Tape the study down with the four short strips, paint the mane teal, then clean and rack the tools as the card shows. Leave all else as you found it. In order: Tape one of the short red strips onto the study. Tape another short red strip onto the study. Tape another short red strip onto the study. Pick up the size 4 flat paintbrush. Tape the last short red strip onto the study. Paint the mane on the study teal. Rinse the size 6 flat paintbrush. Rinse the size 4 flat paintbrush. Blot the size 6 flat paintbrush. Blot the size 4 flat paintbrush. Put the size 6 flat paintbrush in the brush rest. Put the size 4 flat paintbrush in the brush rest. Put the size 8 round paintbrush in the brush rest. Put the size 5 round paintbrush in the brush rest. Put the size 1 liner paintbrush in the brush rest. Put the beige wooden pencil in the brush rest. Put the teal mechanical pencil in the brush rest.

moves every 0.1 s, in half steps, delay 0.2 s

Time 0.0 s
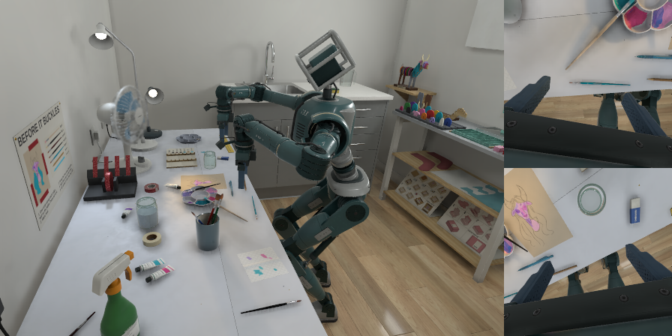C525 R473628615500600500510500600110e512585677 L497635516499600500508500600110e548591461

hold
R500496500 L500496500
R500482500e500482500 L500484500e500482500
R500466500e500464500 L500466500e500464500
R500452500e500454500 L500452500e500454500
R500446500e500452498 L500446500e498454500
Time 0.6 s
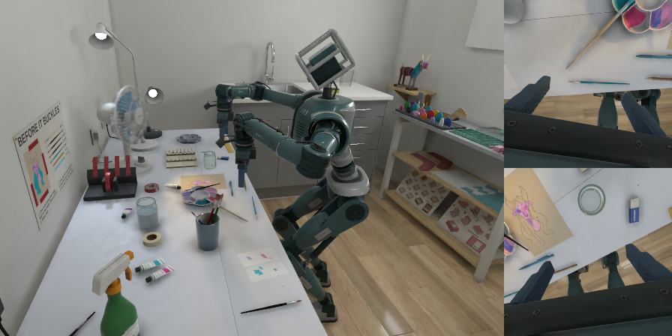C525 R473624615500600500510500600110e512581677 L497631516499600500508500600110e548587461

R500448500e500452500 L500448500e498454500
R500452500e500452500 L500452500e500454500
R500454500e500454500 L500454500e500454500
R500454500e500454500 L500454500e500454500
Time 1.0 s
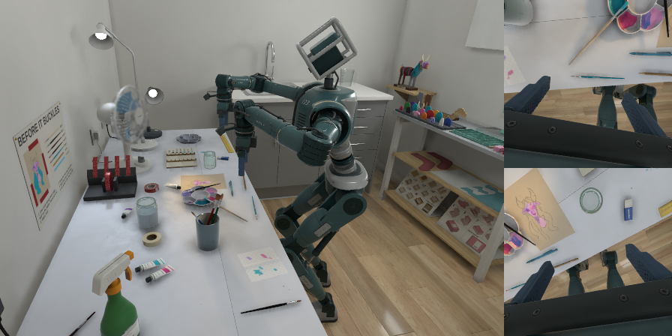C525 R473613615500600500509500600110e512571677 L497620516499600500508500600110e548577461

R500460500e500456500 L500460500e502454500
R500474500e500466502 L500474500e502462500
hold
hold
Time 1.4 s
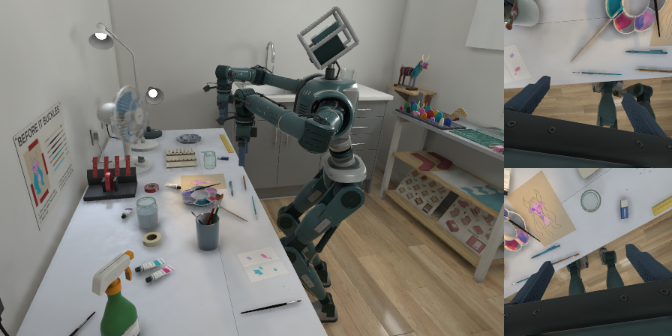C525 R473605615500600500509500600110e512562677 L497612516499600500508500600110e548568461

hold
hold
hold
B500501498
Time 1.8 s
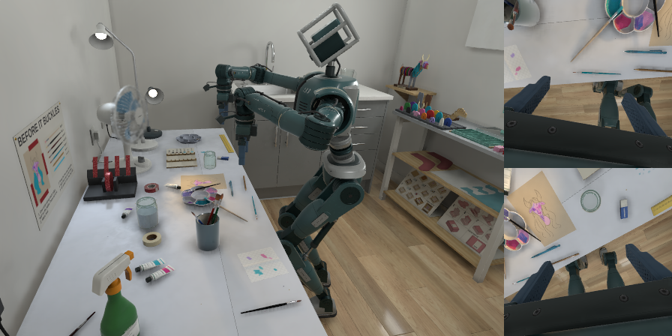C525 R473605615500600500510500600110e512562677 L497612516499600500508500600110e548568461

B501503489
B502507474
B503511457
B504515443
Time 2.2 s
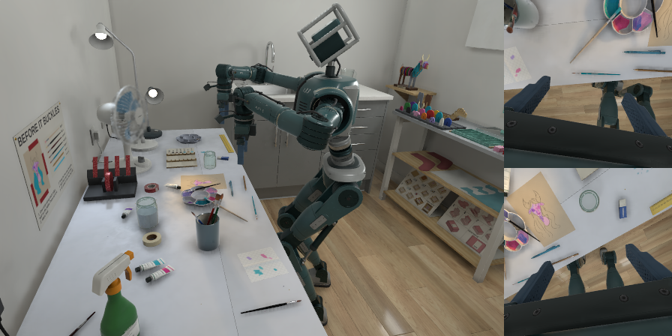C525 R473605617500600500513500599110e515562678 L494612518499600500512500599110e543568462

B505517434
B505519430
B505519430
B505517433
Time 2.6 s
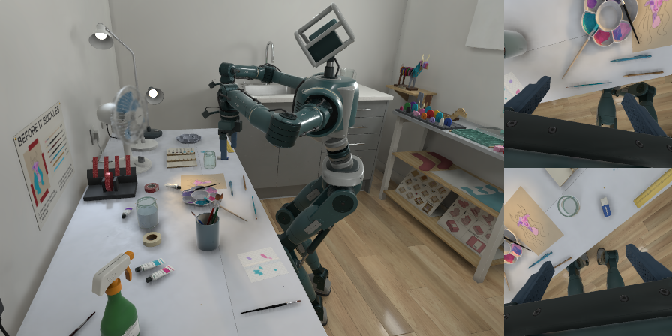C525 R477605632500600500531500595110e530562684 L479612530500600500530500595110e518568466

B504515442
B503512454
B502508470
B501503486
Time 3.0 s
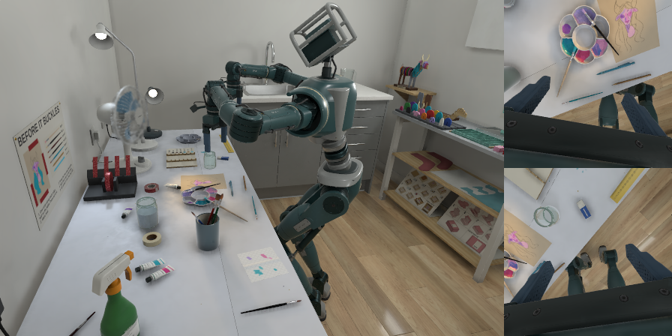C525 R484605645500600500547500588110e544562687 L468612544500600500546500589110e495568474

B499501490
B496502480
B494505462
B492507447
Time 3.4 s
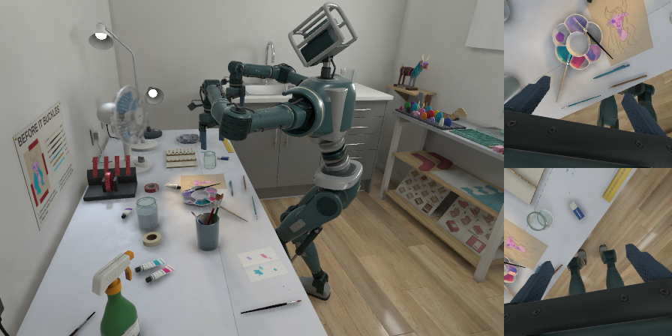C525 R487605648500600500551500586110e549562688 L466612549500600500550500586110e490568477

B490508436
B489509431
B489509429
B489509432
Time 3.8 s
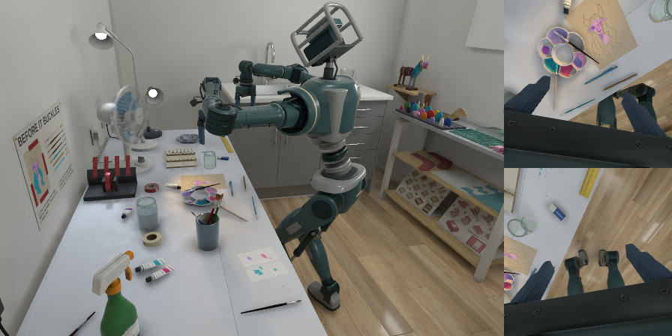C525 R503605659500600500565500576110e571562687 L465612565500600500565500576110e475568491

B490508439
B492507450
B495504465
B498502482
